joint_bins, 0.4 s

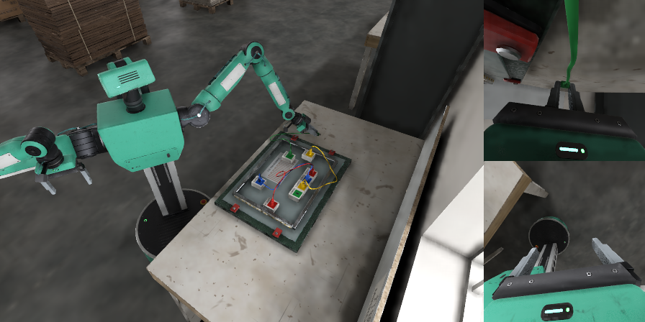R joints 123 65 -80 131 -51 109 -106, 334 -274 299, 0 0 -100, 0 -100 0, 110. L joints 36 127 -103 103 148 22 164, 147 887 15, 41 68 -60, -85 53 1, 17. Torso joints 587. Base. Camera 1141 92 1053, -66 23 -72, 36 93 -3

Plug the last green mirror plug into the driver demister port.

128 127 128 128 128 128 128 255 137 152 162 127 104 40 119 0 128 128 128 128
